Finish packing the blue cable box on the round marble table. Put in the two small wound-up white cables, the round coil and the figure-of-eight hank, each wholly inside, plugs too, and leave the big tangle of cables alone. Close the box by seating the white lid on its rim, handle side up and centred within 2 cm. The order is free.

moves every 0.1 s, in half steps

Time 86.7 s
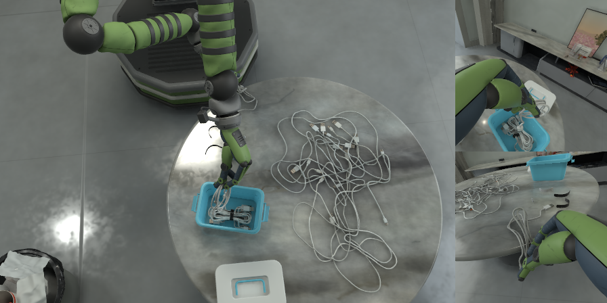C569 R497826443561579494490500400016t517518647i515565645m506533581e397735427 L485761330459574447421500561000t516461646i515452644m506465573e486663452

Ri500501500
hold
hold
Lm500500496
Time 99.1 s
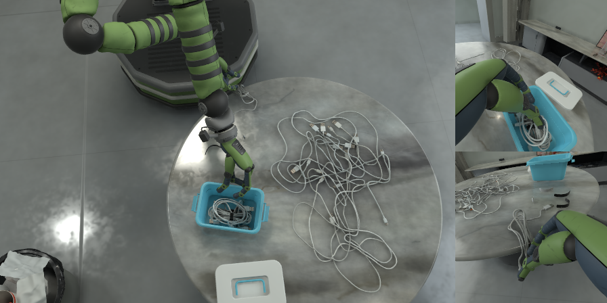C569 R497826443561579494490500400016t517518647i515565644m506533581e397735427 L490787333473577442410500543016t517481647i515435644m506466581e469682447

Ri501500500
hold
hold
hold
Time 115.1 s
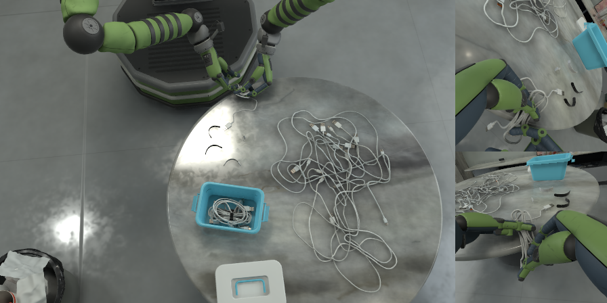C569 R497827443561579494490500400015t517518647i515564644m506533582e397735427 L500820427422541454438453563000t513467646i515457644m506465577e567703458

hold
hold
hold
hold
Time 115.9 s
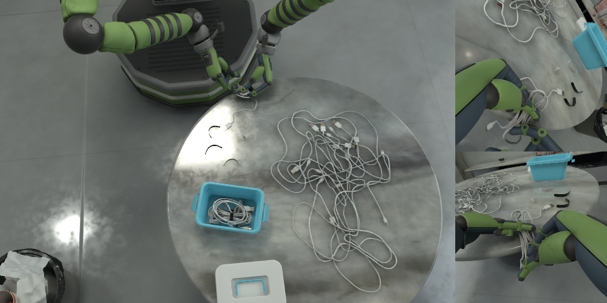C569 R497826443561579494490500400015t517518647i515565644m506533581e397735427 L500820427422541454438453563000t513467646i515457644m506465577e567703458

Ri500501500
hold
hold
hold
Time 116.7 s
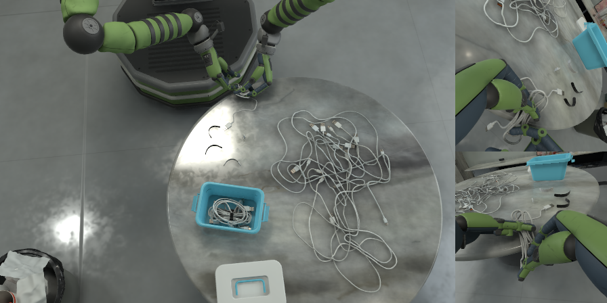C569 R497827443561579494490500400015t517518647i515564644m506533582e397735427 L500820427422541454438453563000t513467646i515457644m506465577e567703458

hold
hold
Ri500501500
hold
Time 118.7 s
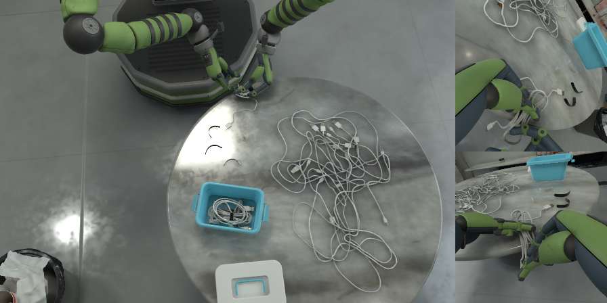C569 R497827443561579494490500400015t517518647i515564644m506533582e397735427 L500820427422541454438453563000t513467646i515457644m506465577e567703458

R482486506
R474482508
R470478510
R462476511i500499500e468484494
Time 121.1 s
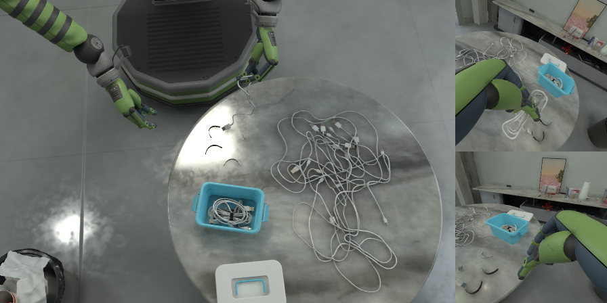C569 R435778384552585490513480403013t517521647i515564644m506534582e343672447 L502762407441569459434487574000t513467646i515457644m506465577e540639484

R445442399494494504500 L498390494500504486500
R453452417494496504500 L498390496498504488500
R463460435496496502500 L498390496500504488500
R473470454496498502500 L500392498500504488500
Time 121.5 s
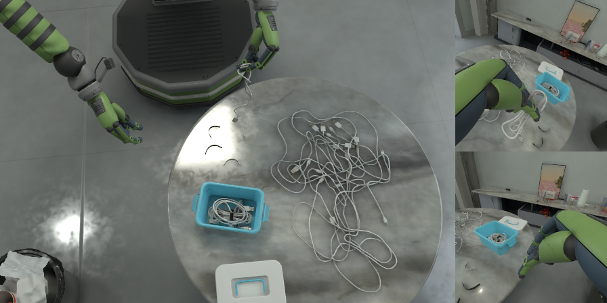C569 R428771371551585489516478404012t517522647i515564644m506534582e340670450 L502745406445573460434492575000t513467646i515457644m506465577e536629501

R482478466 L498392498500504488500
R490486480 L498396498498504488500
R494492490 L496398498498504488500
L498404496498502490500
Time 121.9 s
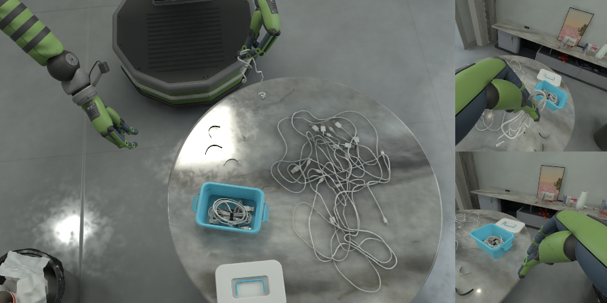C569 R426769367550586488516477404012t517522647i515564644m506534582e339670450 L502729406449576460435497576000t513467646i515457644m506465577e534624515

L498408498500502490500
L498422498500502492500
L498438500500504494500
L498460502500502496500
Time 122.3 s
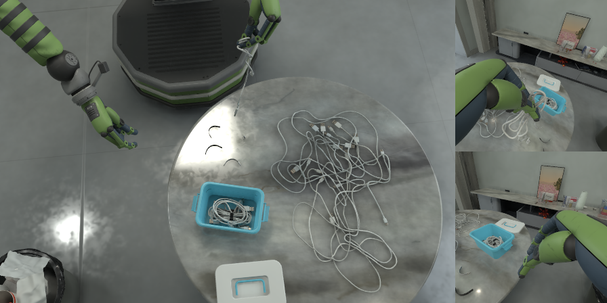C569 R426769367550586488516477404012t517522647i515564644m506534582e339670451 L502718405452578461436500577000t513467646i515457644m506465577e536623524

hold
hold
hold
hold
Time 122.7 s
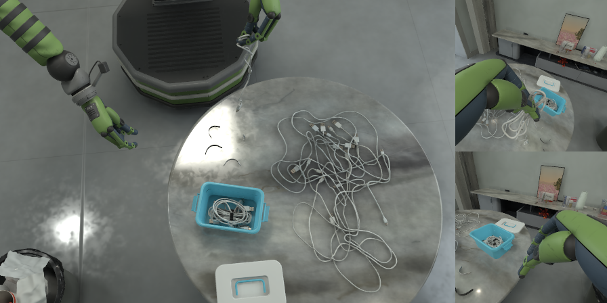C569 R426769367550586488516477404012t517522647i515564644m506534582e339670450 L502716405453579461436500577000t513467646i515457644m506465577e536623526

hold
hold
hold
R502500502
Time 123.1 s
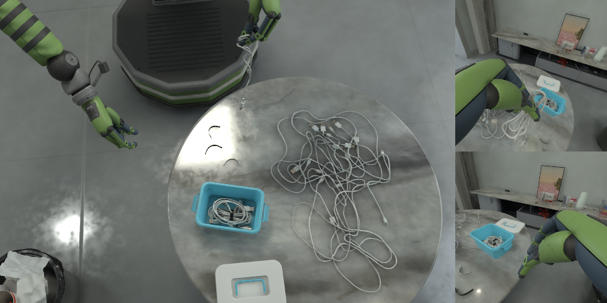C569 R426769367550586488516477404012t517522647i515564644m506534582e339670451 L502716405453579461436500577000t513467646i515457644m506465577e536623526

hold
hold
hold
hold
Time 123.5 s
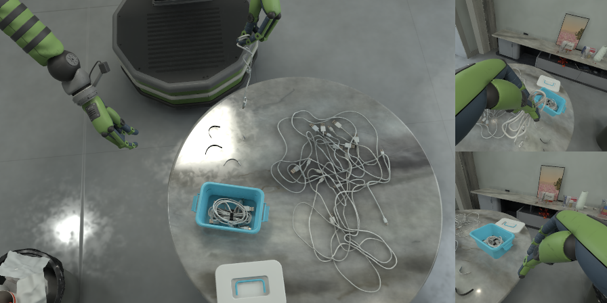C569 R426769367550586488516477404012t517522647i515564644m506534582e339670450 L502716405453579461436500577000t513467646i515457644m506465577e536623526

hold
L502498502
hold
hold
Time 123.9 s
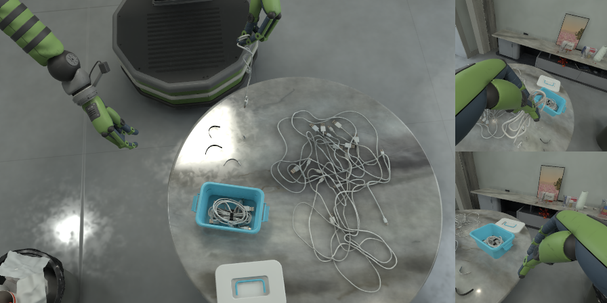C569 R426769367550586488516477404012t517522647i515564644m506534582e339670450 L502716405453579461436500577000t513467646i515457644m506465577e536623526

hold
hold
hold
hold
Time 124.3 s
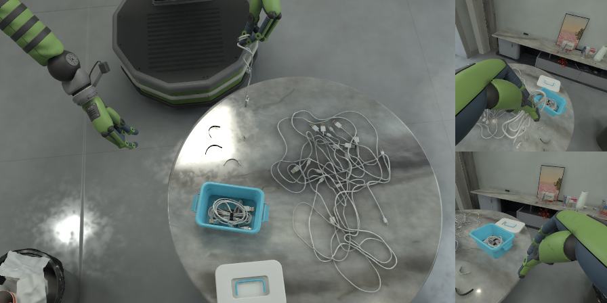C569 R426769367550586488516477404012t517522647i515564644m506534582e339670450 L502716405453579461436500577000t513467646i515457644m506465577e536623526

hold
hold
hold
Rm499500501
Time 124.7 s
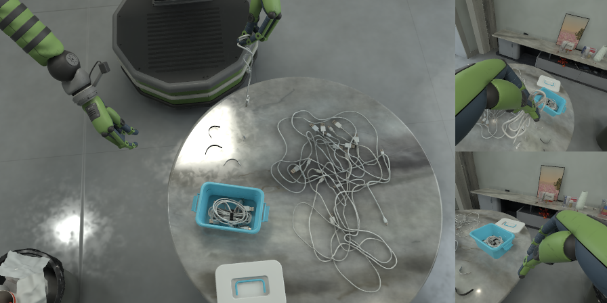C569 R426769367550586488516477404012t517522647i515564644m506534582e339670450 L502716405453579461436500577000t513467646i515457644m506465577e536623526

hold
hold
hold
hold
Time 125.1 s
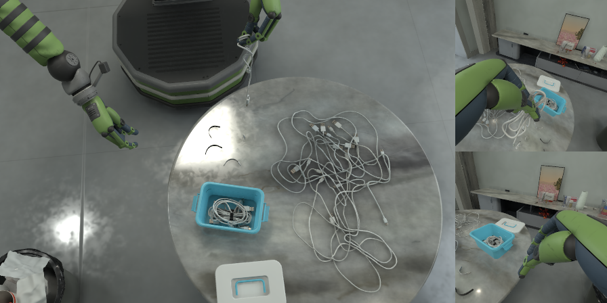C569 R426769367550586488516477404012t517523647i515564644m505534583e339670450 L502716405453579461436500577000t513467646i515457644m506465577e536623526

hold
Rm500500499
Rt498494499
hold
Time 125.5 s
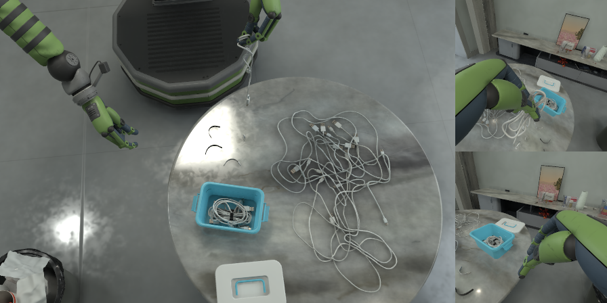C569 R426769367550586488516477404013t517521647i515564644m505534582e339670450 L502716405453579461436500577000t513467646i515457644m506465577e536623526

hold
hold
Rt499497499
hold
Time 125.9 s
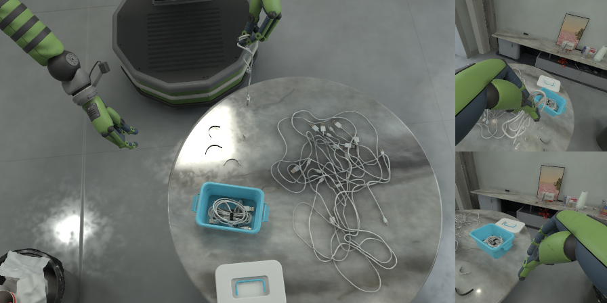C569 R426769367550586488516477404014t516520647i515564644m505534582e339670450 L502716405453579461436500577000t513467646i515457644m506465577e536623526

hold
hold
hold
hold
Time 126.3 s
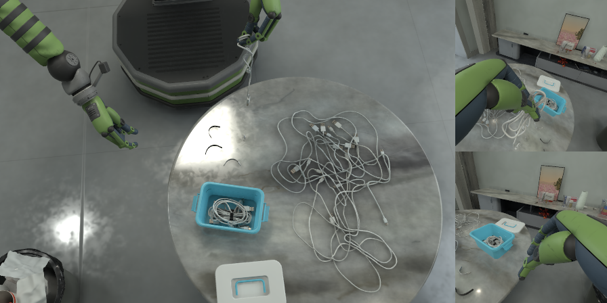C569 R426769367550586488516477404014t516520647i515564644m505534582e339670450 L502716405453579461436500577000t513467646i515457644m506465577e536623526

hold
hold
Rm501499500
Rt499497500m501499499
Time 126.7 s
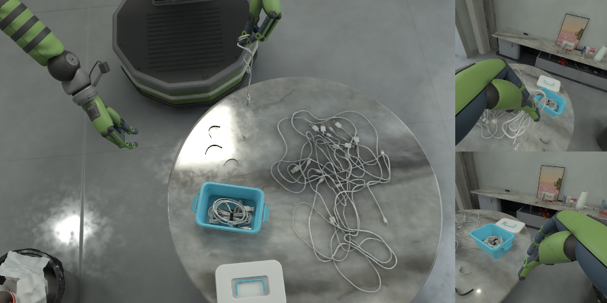C569 R426769367550586488516477404014t516520647i515564644m506534582e339670450 L502716405453579461436500577000t513467646i515457644m506465577e536623526

hold
hold
Rt499499499m500501500
hold
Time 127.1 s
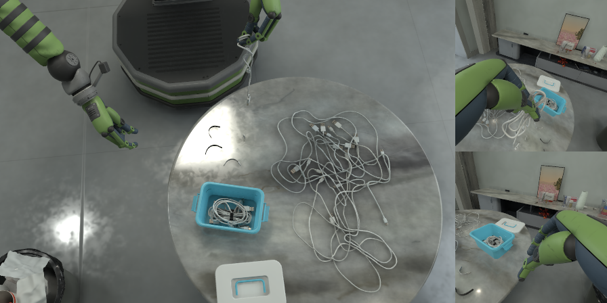C569 R426769367550586488516477404015t516519647i515564644m506533582e339670450 L502716405453579461436500577000t513467646i515457644m506465577e536623526

hold
hold
hold
hold
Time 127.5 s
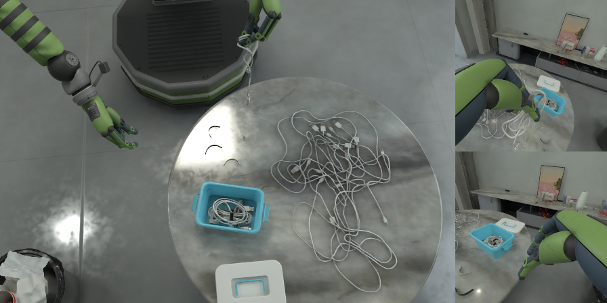C569 R426769367550586488516477404014t516520647i515564644m506534582e339670450 L502716405453579461436500577000t513467646i515457644m506465577e536623526

hold
hold
hold
hold
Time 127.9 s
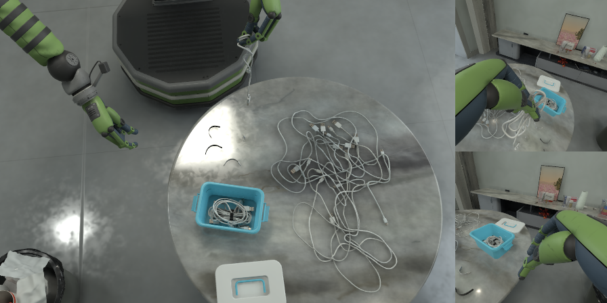C569 R426769367550586488516477404014t516520647i515564644m506534582e339670450 L502716405453579461436500577000t513467646i515457644m506465577e536623526

Rm500500501
hold
hold
hold
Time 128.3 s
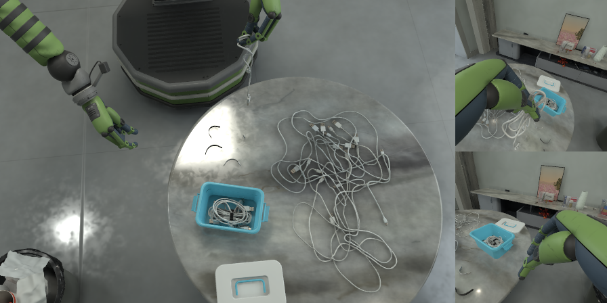C569 R426769367550586488516477404014t516520647i515564644m506534582e339670450 L502716405453579461436500577000t513467646i515457644m506465577e536623526

L498496480
L495494456
R500498502 L493490426
L491488408
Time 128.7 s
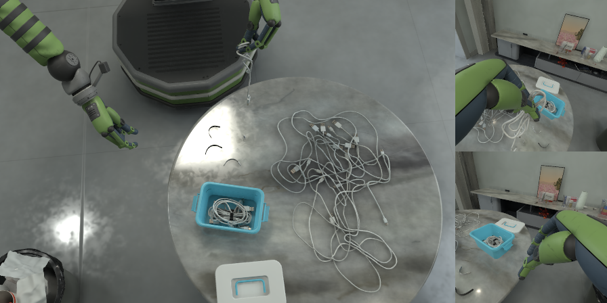C569 R426769367550586488516477404014t516520647i515564644m506534582e339670450 L501715398453579461436500577000t513467646i515457644m506465577e534623521

L491484398
L488484394
Rt499497498 L488484394
L486486394
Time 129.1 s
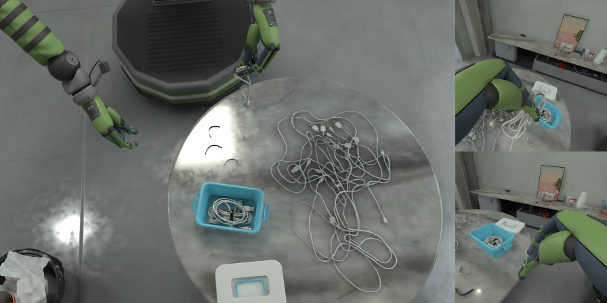C569 R426769367550586488516477404013t516521647i515564644m506534582e339670450 L500713381453579461436500577000t513467646i515457644m506465577e527624507

L487488396
L487490400
L485492404
L483496408
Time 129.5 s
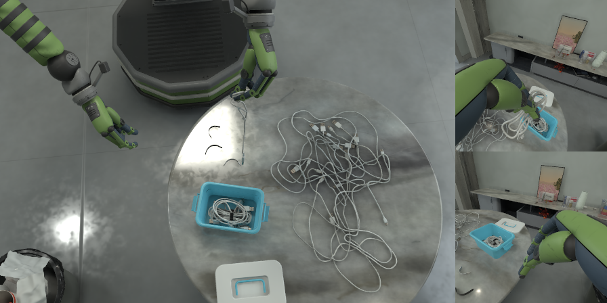C569 R426769367550586488516477404011t517523647i515564644m506534582e339669450 L497712365453579461436500577000t513467646i515457644m506465577e524628494

L481498410
L481500412e487540424
L481502414e487542426
L479502416e487544426
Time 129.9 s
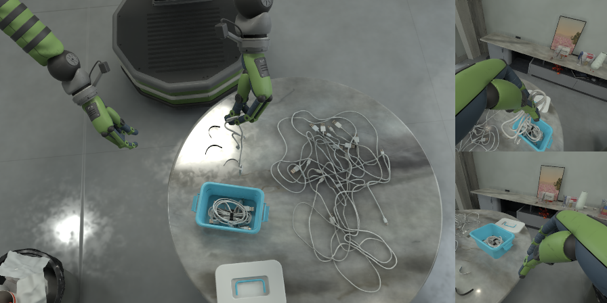C569 R426769367550586488516477404011t517523647i515564644m506534582e339669450 L494713350453579461436500577000t513467646i515457644m506465577e523634482

L481502418e489548428
L479502418e489552428
L479502418e489556428
L479502420e487558430
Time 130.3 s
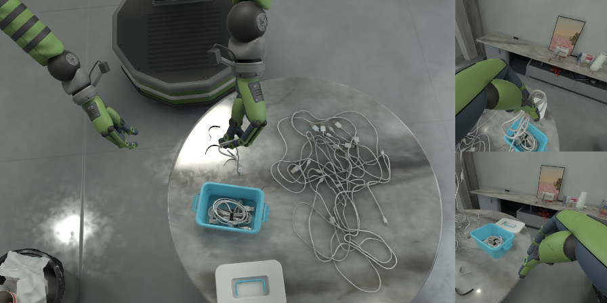C569 R426769367550586488516477404011t517523647i515564644m506534582e339669450 L491713337453579461436500577000t513467646i515457644m506465577e521642471

L483502428e487556438
L487502444
Rt499494498 L491500464
hold
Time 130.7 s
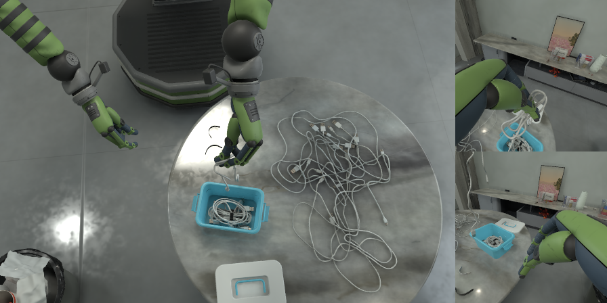C569 R426769367550586488516477404011t517523647i515564644m506534582e339669451 L489714328453579461436500577000t513467646i515457644m506465577e520649463

hold
hold
hold
hold
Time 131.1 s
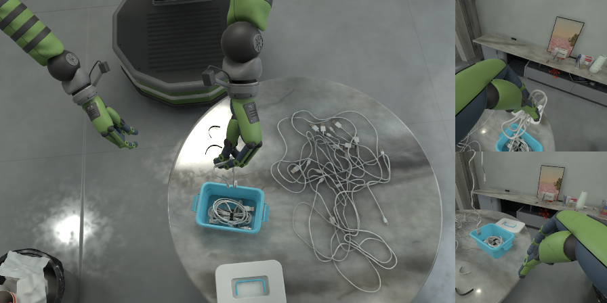C569 R426769367550586488516477404011t517523647i515564644m506534582e339669451 L488714328453579461436500577000t513467646i515457644m506465577e519650462

hold
hold
hold
hold
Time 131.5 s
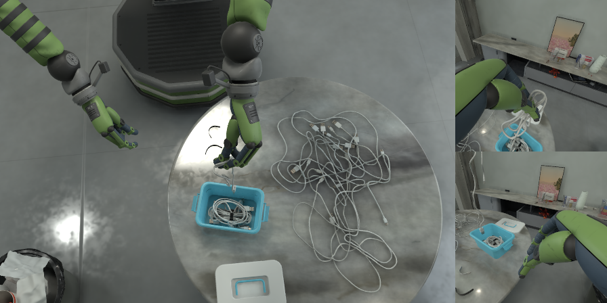C569 R426769367550586488516477404011t517523647i515564644m506534582e339670451 L488714328453579461436500577000t513467646i515457644m506465577e519650462

hold
hold
hold
hold
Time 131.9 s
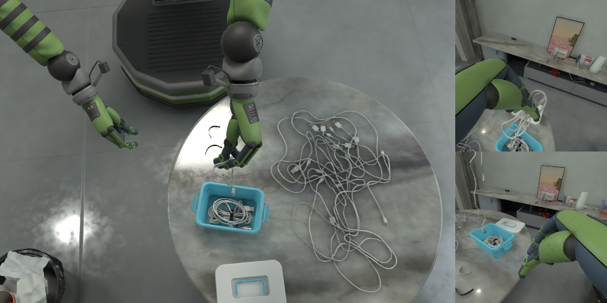C569 R426769367550586488516477404011t517523647i515564644m506534582e339670451 L488714328453579461436500577000t513467646i515457644m506465577e519650462

hold
hold
hold
hold
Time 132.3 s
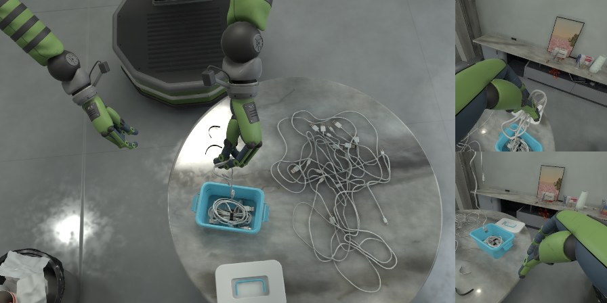C569 R426769367550586488516477404011t517523647i515564644m506534582e339670451 L488714328453579461436500577000t513467646i515457644m506465577e519650462

hold
hold
hold
hold
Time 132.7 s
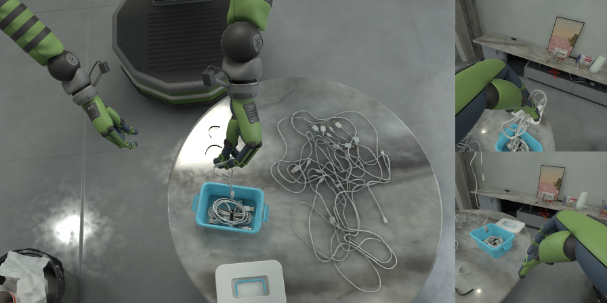C569 R426769367550586488516477404011t517523647i515564644m506534582e339670451 L488714328453579461436500577000t513467646i515457644m506465577e519650462

hold
hold
hold
hold
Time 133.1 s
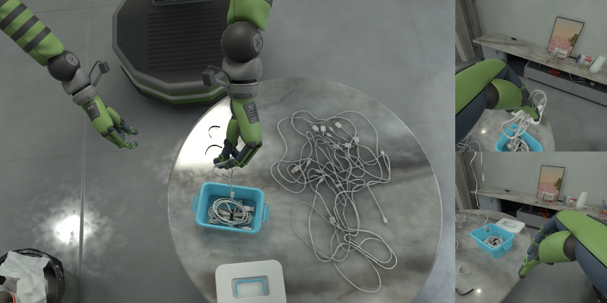C569 R426769367550586488516477404011t517523647i515564644m506534582e339670451 L488714328453579461436500577000t513467646i515457644m506465577e519650462

hold
hold
hold
hold
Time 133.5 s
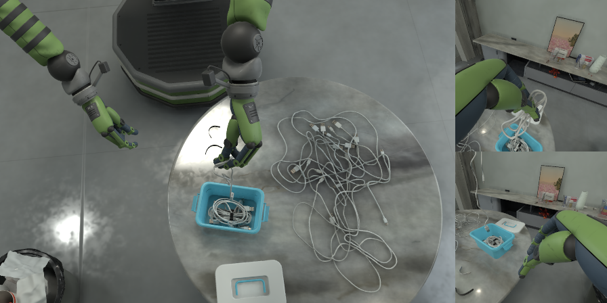C569 R426769367550586488516477404011t517523647i515564644m506534582e339670451 L488714328453579461436500577000t513467646i515457644m506465577e519650462

hold
hold
hold
hold
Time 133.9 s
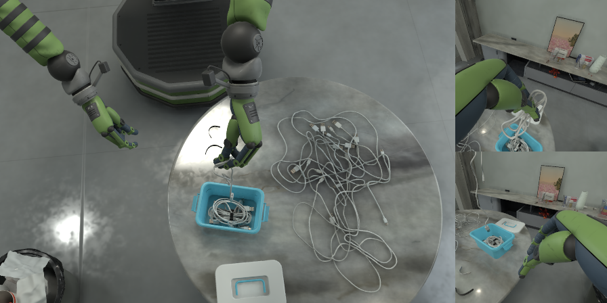C569 R426769367550586488516477404011t517523647i515564644m506534582e339670451 L488714328453579461436500577000t513467646i515457644m506465577e519650462

hold
hold
hold
hold
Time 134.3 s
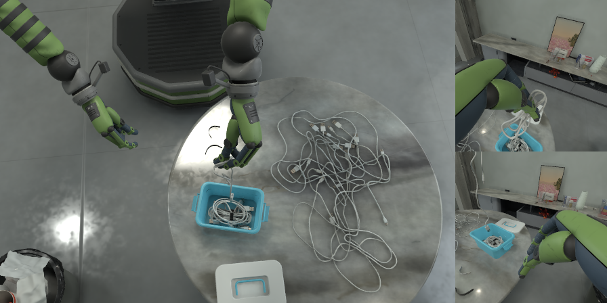C569 R426769367550586488516477404011t517523647i515564644m506534582e339670451 L488714328453579461436500577000t513467646i515457644m506465577e519650462

hold
hold
hold
hold
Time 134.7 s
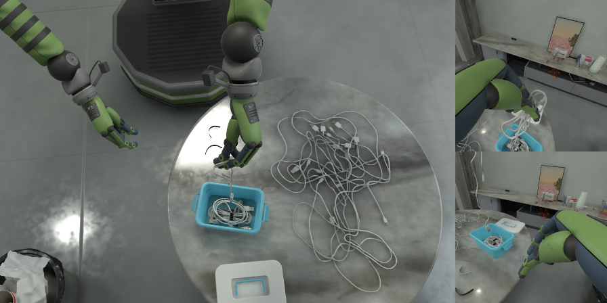C569 R426769367550586488516477404011t517523647i515564644m506534582e339670451 L488714328453579461436500577000t513467646i515457644m506465577e519650462

hold
hold
hold
hold
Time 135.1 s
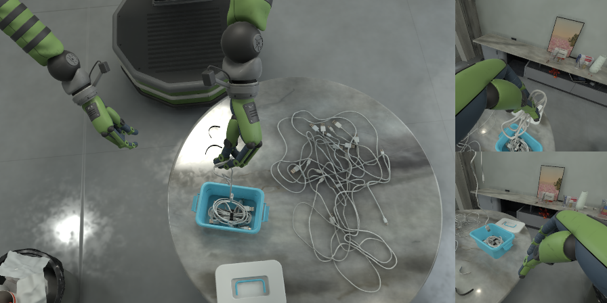C569 R426769367550586488516477404011t517523647i515564644m506534582e339670451 L488714328453579461436500577000t513467646i515457644m506465577e519650462

hold
hold
hold
hold
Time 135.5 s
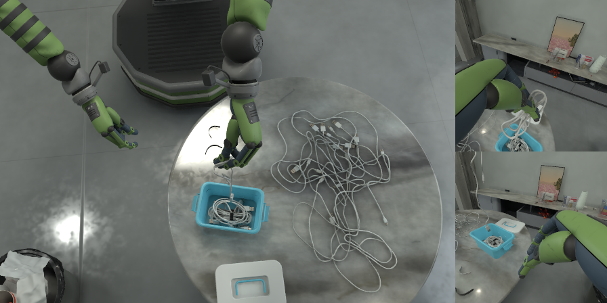C569 R426769367550586488516477404011t517523647i515564644m506534582e339670451 L488714328453579461436500577000t513467646i515457644m506465577e519650462

hold
hold
hold
hold
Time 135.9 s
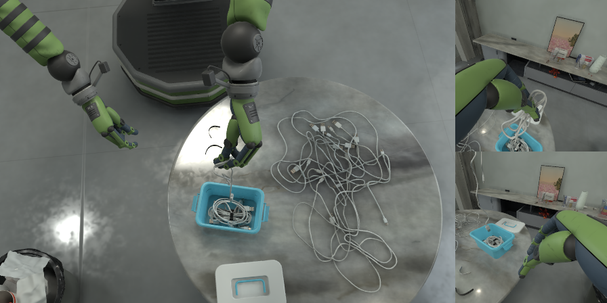C569 R426769367550586488516477404011t517523647i515564644m506534582e339670451 L488714328453579461436500577000t513467646i515457644m506465577e519650462

hold
hold
hold
hold
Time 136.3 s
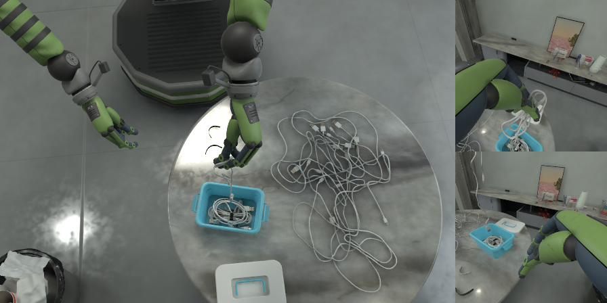C569 R426769367550586488516477404011t517523647i515564644m506534582e339670451 L488714328453579461436500577000t513467646i515457644m506465577e519650462

hold
hold
hold
hold
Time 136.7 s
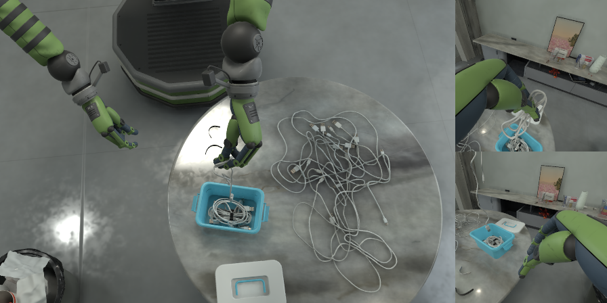C569 R426769367550586488516477404011t517523647i515564644m506534582e339670451 L488714328453579461436500577000t513467646i515457644m506465577e519650462

hold
hold
hold
hold
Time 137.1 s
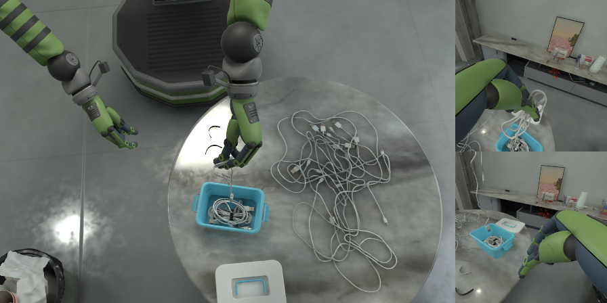C569 R426769367550586488516477404011t517523647i515564644m506534582e339670451 L488714328453579461436500577000t513467646i515457644m506465577e519650462

hold
hold
hold
hold
